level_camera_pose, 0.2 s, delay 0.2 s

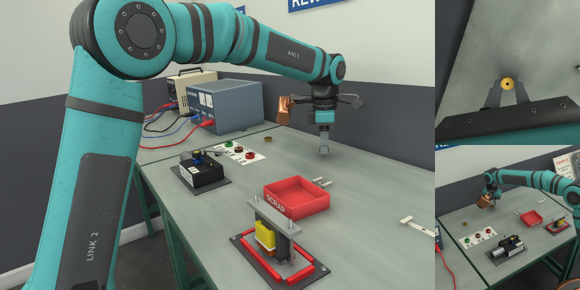R 276 330 769, 0 100 0, -33 0 -94, 26. Camera 357, -4 34 94, 99 12 0
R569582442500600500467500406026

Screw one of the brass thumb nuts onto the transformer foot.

R556568424500600500477500403000
